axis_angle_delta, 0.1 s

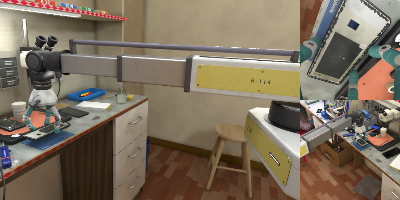R 846 -161 49, 4 -2 -100, 94 -33 5, 72, tips 0 -57 146, 30 25 146, -27 24 145. Camera 398 580 391, 7 -96 -28, -100 -9 4

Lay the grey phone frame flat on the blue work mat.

position: 0.0 0.0 0.0; rotation: 0.91 -0.08 0.41 0.1; gripper: 5.7; thumb: 0.0 2.1 -0.2; index: -0.5 -1.7 -0.3; middle: 0.2 -1.4 -0.2
